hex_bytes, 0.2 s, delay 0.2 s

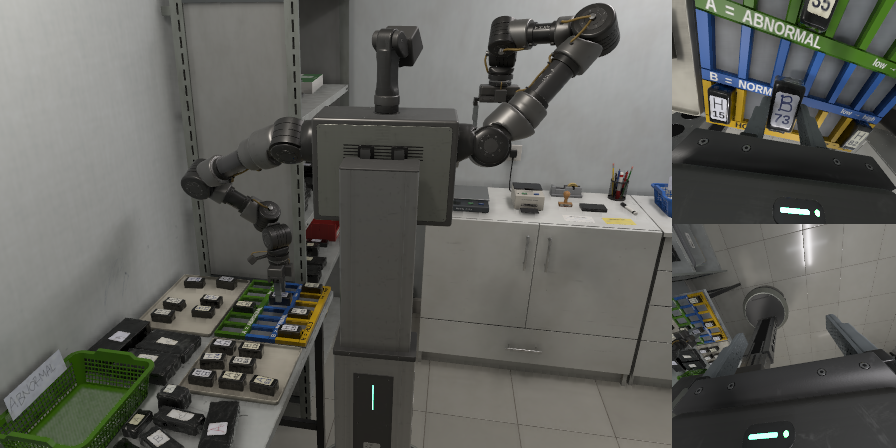R 476 341 1620, 0 100 0, 99 0 -16, 110. L -189 881 1568, 0 100 0, 15 0 99, 37. Base. Camera 1729, 0 37 93, 100 1 0

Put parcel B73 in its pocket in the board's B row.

80080080080080080000087FA0481C7FE7FC83DB02800800800
